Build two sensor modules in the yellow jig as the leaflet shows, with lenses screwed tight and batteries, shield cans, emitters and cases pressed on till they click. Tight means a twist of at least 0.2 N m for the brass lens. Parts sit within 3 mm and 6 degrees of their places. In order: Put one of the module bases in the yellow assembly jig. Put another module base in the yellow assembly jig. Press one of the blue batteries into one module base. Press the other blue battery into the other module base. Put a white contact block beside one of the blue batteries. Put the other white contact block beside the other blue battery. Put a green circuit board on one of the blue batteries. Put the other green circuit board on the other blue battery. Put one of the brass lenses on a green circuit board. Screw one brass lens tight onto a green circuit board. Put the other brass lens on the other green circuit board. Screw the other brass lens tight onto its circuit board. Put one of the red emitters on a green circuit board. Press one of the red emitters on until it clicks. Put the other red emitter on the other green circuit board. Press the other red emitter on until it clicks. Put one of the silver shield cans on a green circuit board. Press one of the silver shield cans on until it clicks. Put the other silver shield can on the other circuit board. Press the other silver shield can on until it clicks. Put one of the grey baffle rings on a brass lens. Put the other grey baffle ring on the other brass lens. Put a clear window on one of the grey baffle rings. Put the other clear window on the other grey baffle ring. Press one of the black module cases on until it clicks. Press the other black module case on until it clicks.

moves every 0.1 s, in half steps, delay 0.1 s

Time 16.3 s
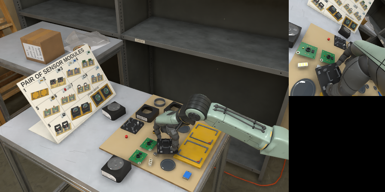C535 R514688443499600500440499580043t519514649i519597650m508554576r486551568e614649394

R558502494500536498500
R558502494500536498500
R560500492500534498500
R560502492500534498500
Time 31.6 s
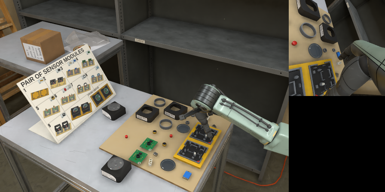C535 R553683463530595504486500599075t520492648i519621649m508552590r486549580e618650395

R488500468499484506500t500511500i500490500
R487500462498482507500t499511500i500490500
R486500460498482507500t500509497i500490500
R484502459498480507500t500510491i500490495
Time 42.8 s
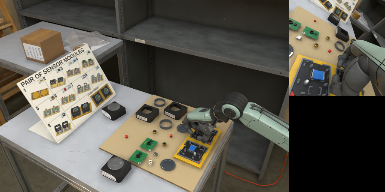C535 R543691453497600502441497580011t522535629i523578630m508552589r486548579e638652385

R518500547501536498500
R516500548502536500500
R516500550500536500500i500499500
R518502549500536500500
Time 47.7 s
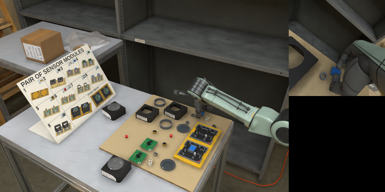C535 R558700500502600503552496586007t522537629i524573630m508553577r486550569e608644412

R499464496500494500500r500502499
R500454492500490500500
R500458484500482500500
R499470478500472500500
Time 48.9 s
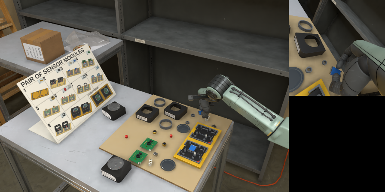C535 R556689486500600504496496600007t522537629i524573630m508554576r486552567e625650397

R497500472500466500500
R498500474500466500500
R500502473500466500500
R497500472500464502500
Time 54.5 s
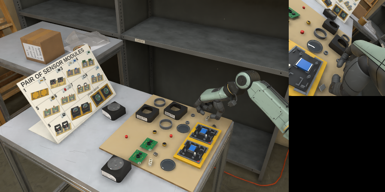C535 R562693488497600502419497559011t522535629i523578630m508552588r486549578e630651397

R506510517m500500501
hold
hold
hold
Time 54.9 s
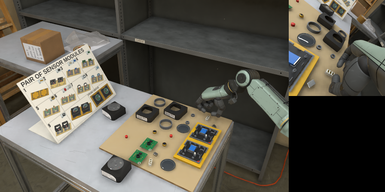C535 R564696493497600502419497559011t522535629i523578630m508552589r486549579e629650401

R496506493500498500500t500501500i500498500
R491510488i500499500
R493512489t501506498i501494498m500500498r500500499
R499514496t500501500i500499500m499500500r500500501
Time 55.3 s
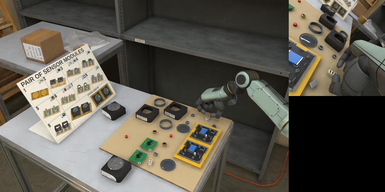C535 R563697492497600502419497558010t522535629i523577630m508552589r486549579e630650400

R500516500i500499500m500500501
R500514500t501506497i501493497m500500499r500500499
R500508500t500499500i500499500m500500501r501500500
Rt500501500i500499500
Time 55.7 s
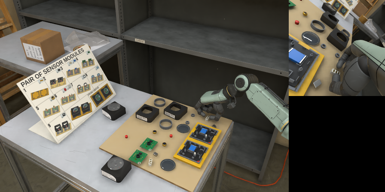C535 R563700491497600502419497558005t522538628i524573629m508552589r486549580e630650399

Rt499498502i499504502r500500501
hold
Rt500500501i500500501
Rt500504500i500496501
Rt500506500
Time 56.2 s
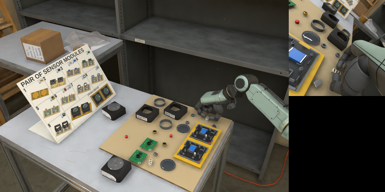C535 R563700491497600502419496558005t522539629i524574630m508552590r487549580e630650399

Ri500495500
Ri501494500
Rt500498500i500497500
Rt501500499i501498498m500500499r500500499
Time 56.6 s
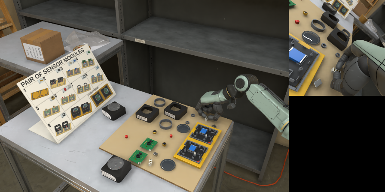C535 R563700491497600502419496558000t522544629i524569632m508552590r487549580e630650399

Rt501503498i501498497m500500497r500500497
Rm500499496r500500496
Rt500504498i500497499m500500496
Rt500504498i500496499m500500496r500500497
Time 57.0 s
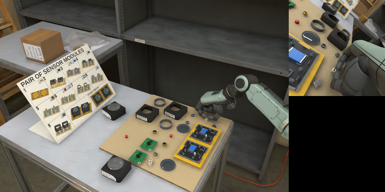C535 R563700491497600502419496558000t522543628i525568630m508552587r487549577e630650399

Rt500505498m500500496r500500497
Ri501495498m500500496r500500497
Rt501506498m500500496r500501497
R500500500t501506497m500500496r500501497
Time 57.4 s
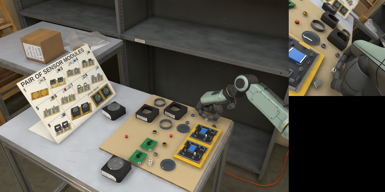C535 R563700491497600502419496558000t522543628i525568631m508552581r487549573e630650399

R500492500
R500482498m500501497r500501497
R500468490
R498456476
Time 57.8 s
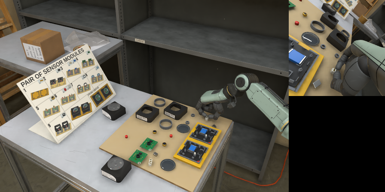C535 R563698491497600502419496558000t522544628i525568631m508552578r487550570e630650399

R496458450i501494497m500501499r500501499
R496470425
R497486410
R496498406
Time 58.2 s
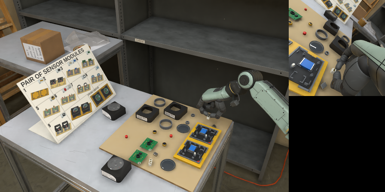C535 R562690481497600503419496558000t522544628i525568631m508554576r486551568e633651392

R497510418
R497518439498502500500
R498520466
R499516486
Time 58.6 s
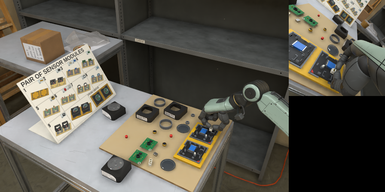C535 R561691463497600503419496559000t522544628i525568631m508554576r486551568e641651380

R499510496
hold
hold
hold
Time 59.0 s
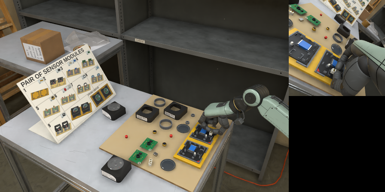C535 R561693461497600502419496559000t522544628i525568631m508554576r486551568e642651379

R501502498
R501504498
R502506500
R502510500
R500510500
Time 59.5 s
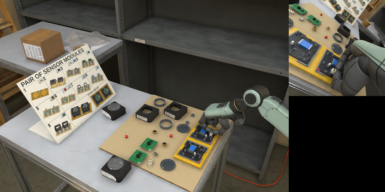C535 R561694461497600502419496559000t522544628i525568631m508554576r486551568e642651378

R500508500
R500506500
hold
hold
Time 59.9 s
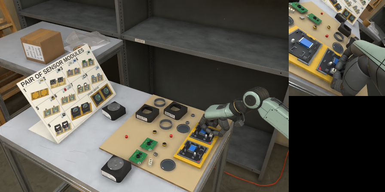C535 R561696461497600502419496559000t522543628i525568631m508554576r486551568e642651378

R500502500t501503499i500497499
R500500500t500500501i500499500
Rt500499500i500501500
R502498500
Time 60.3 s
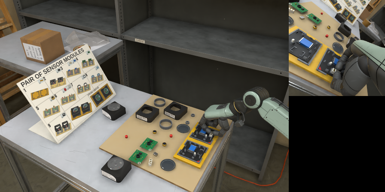C535 R561696461497600502419496559000t522543629i525568631m508554576r486551568e642651378

R502490500t500498500i500502500
R498482499t500497500i500503500m500500501r500499501
R488478495500498500500t500498500i499503500m500499506r500498506
R474480488500494500500m500498509r500497508
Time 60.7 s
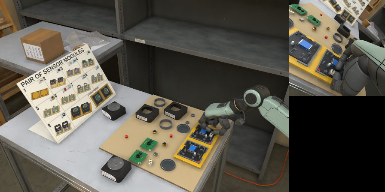C535 R561693460497600502419496559002t522541629i525571631m508554577r487551569e642651378

R451488477500492500500m500498509r500498508
R428496468500488500500m500500503r500500506
R416500461500486500500m500500503
R412500458500484500500m500500503r500500502
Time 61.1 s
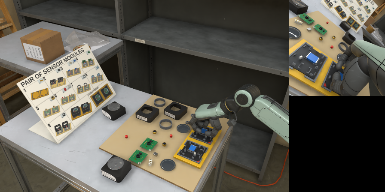C535 R549691455497600502415497553003t522540628i524572631m508552585r487548578e640651382

R409498456500484500500m500500503
R409498456498484500500m500501502
R409500456499484502500
R409500456499484502500m500501501
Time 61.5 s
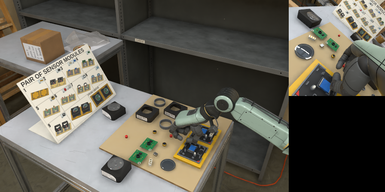C535 R529691445498600502409497542003t522540629i524572631m508552589r487548580e631651389

R409500456499486502500
R410502458499486502500
R414510459500484502500
R421518462500486502500
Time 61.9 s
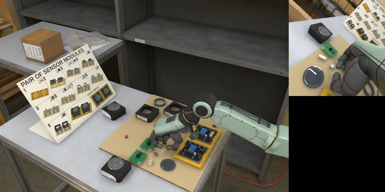C535 R508692436497600501405497532003t522540629i524572631m508552589r487548580e619650394

R442520473499490502500
R465518484499494502500
R484510494
hold
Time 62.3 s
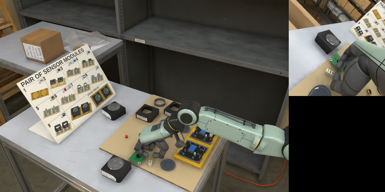C535 R497696430497600501403497525003t522540629i524572631m508553589r487548580e609647396

hold
hold
R498504490500498500500t501498500i500502500
R496508484500496500500
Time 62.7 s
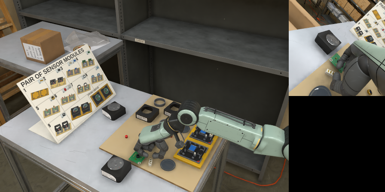C535 R497696430497600501403496525003t522540628i524572631m508552589r487548580e609647396

R497512488500496500500t500498500
R499514496
R500516500
R500514500
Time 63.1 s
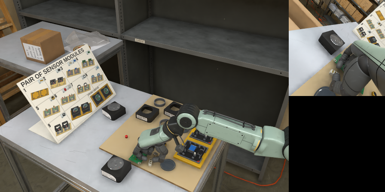C535 R496699428497600501403497523006t522538628i524574631m508553589r487548580e609647396

R500508500
hold
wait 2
Rt500504500i500496500
Rt500506500i500495500
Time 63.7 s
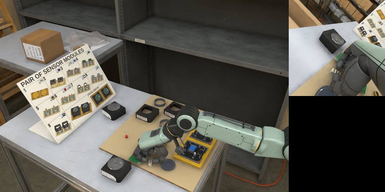C535 R496700428497600501403497523006t522538628i524574631m508553589r487548580e609647396

Ri501495500
Ri501495500
Rt500502500i501495500
Rt500499500i500498499
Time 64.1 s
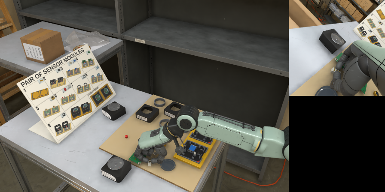C535 R496700428497600501403497523000t522543629i525569631m508553589r487548580e609647396

Rt500501498i500497497m500500498r500500498
Rm500500496r500500496
Rt501504498i501496498
Rt501505499m500500496r500500496
